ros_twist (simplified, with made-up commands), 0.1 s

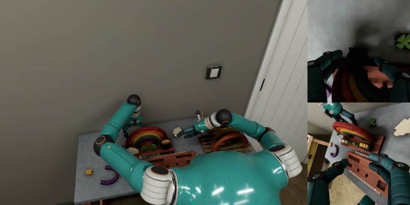R 377 27 164, 30 69 -66, 38 -72 -58, 42, tips 0 -30 145, 12 29 146, -12 29 146. L 537 263 54, -5 6 -100, 1 -100 -6, 68, tips 0 43 146, 12 -42 147, -12 -42 147. Base. Camera -372 332 1016, 76 -16 -63, -21 -98 -1

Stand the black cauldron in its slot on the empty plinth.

right_twist: {linear: {x: 0.000, y: 0.000, z: 0.000}, angular: {x: 0.00, y: 0.00, z: 0.00}}
right_gripper: {position: 0.043}
right_thumb: {thumb_x: 0.000, thumb_y: 0.000, thumb_z: 0.000}
right_index: {index_x: 0.000, index_y: 0.000, index_z: 0.000}
right_middle: {middle_x: 0.000, middle_y: 0.000, middle_z: 0.000}
left_twist: {linear: {x: -0.018, y: 0.003, z: -0.053}, angular: {x: -0.01, y: 0.05, z: 0.00}}
left_gripper: {position: 0.068}
left_thumb: {thumb_x: 0.000, thumb_y: 0.000, thumb_z: 0.000}
left_index: {index_x: 0.000, index_y: 0.000, index_z: 0.000}
left_middle: {middle_x: 0.000, middle_y: 0.000, middle_z: 0.000}
cmd_vel: {linear: {x: 0.000, y: 0.000}, angular: {z: 0.00}}
